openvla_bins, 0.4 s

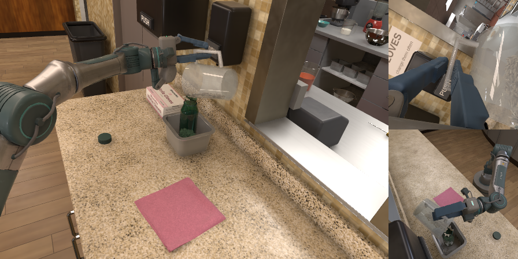R 40 -247 861, 97 -14 18, 6 91 41, 13. Camera 668, 9 -82 -57

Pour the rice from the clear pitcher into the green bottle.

127 128 128 126 123 128 0
